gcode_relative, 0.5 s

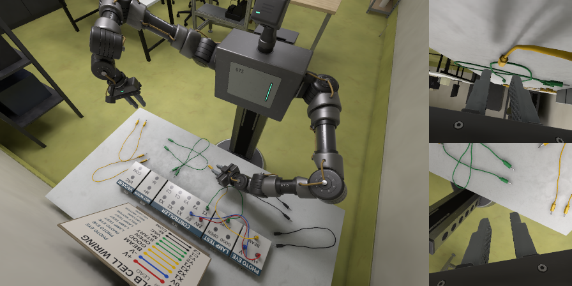R 409 -398 332, -19 21 -96, 50 -82 -28, 26. L 403 -20 45, -26 -77 -58, 95 -32 0, 26. Base. Camera 787 137 946, -49 -22 -84, -45 89 3

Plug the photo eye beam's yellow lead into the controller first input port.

T2 G91 G1 X-9.0 Y-28.8 Z-25.6 A0.0 B0.1 C1.4 S25.6
